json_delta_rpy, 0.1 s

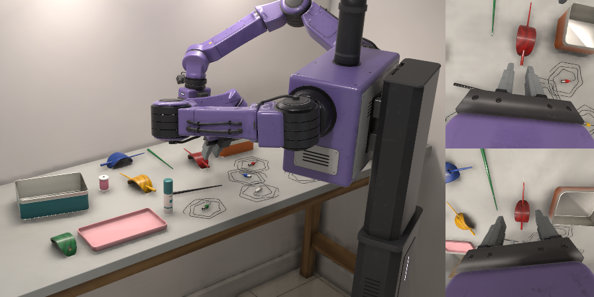R 561 -145 110, -2 14 -99, -31 -94 -12, 63. L 456 -76 72, 41 -24 -88, -51 -86 0, 26. Base. Camera -405 1490 896, 42 -81 -41, -88 -48 3

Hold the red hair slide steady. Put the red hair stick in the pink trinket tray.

{"right": {"position": {"x": -3.1, "y": 0.4, "z": -6.1}, "rotation": {"roll": 1.7, "pitch": 2.5, "yaw": -1.8}}}
